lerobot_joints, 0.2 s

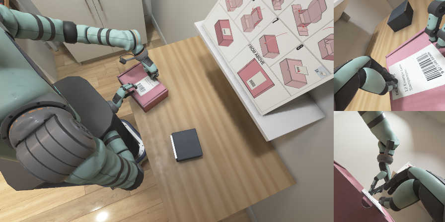R joints 9 23 -79 108 62 98 -117, 307 -36 841, 85 -1 -53, 53 4 85, 16, tips 13 25 104, 18 54 105, 3 53 105. L joints 44 22 -51 93 74 -73 4, 424 -36 823, 0 -1 -100, -25 97 -1, 0, tips 13 -36 103, 18 -41 105, 3 -40 104. Torso joints 273. Base. Camera 147 -422 1506, 27 27 -92, 72 -70 1
{"right_j1.pos": 8.8, "right_j2.pos": 23.2, "right_j3.pos": -79.3, "right_j4.pos": 108.2, "right_j5.pos": 61.6, "right_j6.pos": 97.6, "right_j7.pos": -117.1, "right_grip.pos": 20, "right_thumb_x.pos": 12.5, "right_thumb_y.pos": 25.0, "right_thumb_z.pos": 104.0, "right_index_x.pos": 17.7, "right_index_y.pos": 53.8, "right_index_z.pos": 105.0, "right_middle_x.pos": 3.0, "right_middle_y.pos": 53.3, "right_middle_z.pos": 105.0, "left_j1.pos": 44.3, "left_j2.pos": 22.2, "left_j3.pos": -50.8, "left_j4.pos": 92.9, "left_j5.pos": 74.4, "left_j6.pos": -72.8, "left_j7.pos": 4.1, "left_grip.pos": 0, "left_thumb_x.pos": 12.7, "left_thumb_y.pos": -35.6, "left_thumb_z.pos": 103.5, "left_index_x.pos": 18.0, "left_index_y.pos": -40.6, "left_index_z.pos": 104.9, "left_middle_x.pos": 3.3, "left_middle_y.pos": -39.6, "left_middle_z.pos": 104.1, "t1.pos": 272.6, "forward.pos": 0.0, "left.pos": 0.0, "turn_left.pos": 0.0}

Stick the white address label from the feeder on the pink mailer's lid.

{"right_j1.pos": 9.1, "right_j2.pos": 23.3, "right_j3.pos": -79.1, "right_j4.pos": 108.3, "right_j5.pos": 62.0, "right_j6.pos": 97.4, "right_j7.pos": -117.1, "right_grip.pos": 20, "right_thumb_x.pos": 12.4, "right_thumb_y.pos": 24.3, "right_thumb_z.pos": 104.0, "right_index_x.pos": 17.6, "right_index_y.pos": 54.0, "right_index_z.pos": 104.9, "right_middle_x.pos": 3.0, "right_middle_y.pos": 53.4, "right_middle_z.pos": 105.0, "left_j1.pos": 43.8, "left_j2.pos": 21.9, "left_j3.pos": -50.9, "left_j4.pos": 91.6, "left_j5.pos": 73.9, "left_j6.pos": -71.8, "left_j7.pos": 2.5, "left_grip.pos": 0, "left_thumb_x.pos": 13.6, "left_thumb_y.pos": -42.7, "left_thumb_z.pos": 101.2, "left_index_x.pos": 17.4, "left_index_y.pos": -36.8, "left_index_z.pos": 102.8, "left_middle_x.pos": 3.9, "left_middle_y.pos": -39.1, "left_middle_z.pos": 103.7, "t1.pos": 272.1, "forward.pos": 0.0, "left.pos": 0.0, "turn_left.pos": 0.0}
